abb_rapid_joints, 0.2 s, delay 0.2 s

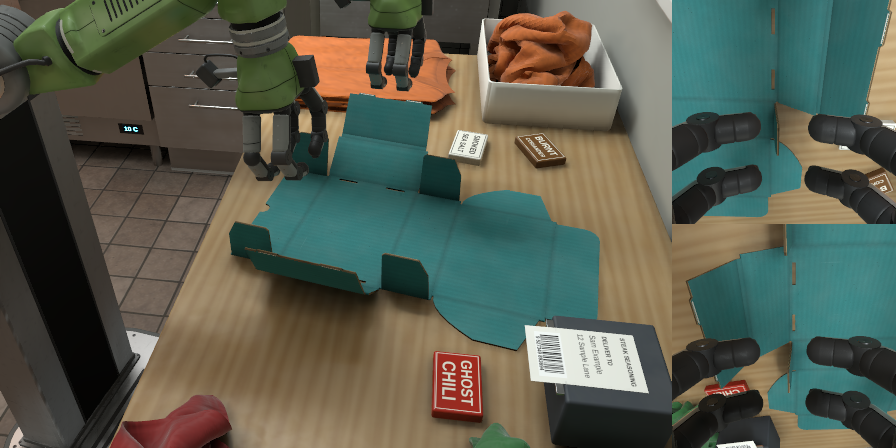R joints -13 -30 85 66 50 -140 -22, 478 -118 180, 21 -1 -98, 4 100 0, 26, tips 18 -21 131, 18 21 130, -18 21 130, -18 -22 131. L joints -8 -2 74 45 59 -147 -24, 548 130 180, 7 -1 -100, 3 100 0, 26, tips 19 21 130, 18 -21 130, -18 -21 130, -18 21 131. Torso joints 829. Base. Camera 709 -727 613, -22 75 -63, 96 28 0
T_ROB_R: MoveAbsJ [-13.4,-30.4,85.0,65.9,50.2,-139.7,-22.2], vmax, fine, tool0;
T_ROB_R: g_MoveTo 25.8;
T_ROB_R: Set_thumb [18.5,-20.8,130.7];
T_ROB_R: Set_index [18.4,21.0,130.2];
T_ROB_R: Set_middle [-18.4,21.0,130.4];
T_ROB_R: Set_ring [-18.4,-21.5,130.5];
T_ROB_L: MoveAbsJ [-8.4,-2.1,73.6,44.8,59.3,-147.2,-24.1], vmax, fine, tool0;
T_ROB_L: g_MoveTo 26.3;
T_ROB_L: Set_thumb [18.5,21.0,130.1];
T_ROB_L: Set_index [18.4,-21.3,130.5];
T_ROB_L: Set_middle [-18.4,-21.4,130.3];
T_ROB_L: Set_ring [-18.4,21.4,130.7];
Set_torso [828.9];
Set_base [0.0,0.0,0.0];

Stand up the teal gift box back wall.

T_ROB_R: MoveAbsJ [-13.4,-30.4,85.2,66.0,50.5,-140.1,-21.9], vmax, fine, tool0;
T_ROB_R: g_MoveTo 26.1;
T_ROB_R: Set_thumb [18.5,-20.7,130.8];
T_ROB_R: Set_index [18.4,21.1,130.2];
T_ROB_R: Set_middle [-18.4,21.1,130.3];
T_ROB_R: Set_ring [-18.4,-21.7,131.1];
T_ROB_L: MoveAbsJ [-8.4,-2.3,73.9,45.0,59.4,-147.4,-23.9], vmax, fine, tool0;
T_ROB_L: g_MoveTo 26.6;
T_ROB_L: Set_thumb [18.5,21.0,131.1];
T_ROB_L: Set_index [18.4,-21.6,130.8];
T_ROB_L: Set_middle [-18.4,-21.6,130.6];
T_ROB_L: Set_ring [-18.4,20.8,130.4];
Set_torso [828.1];
Set_base [0.1,0.1,0.0];
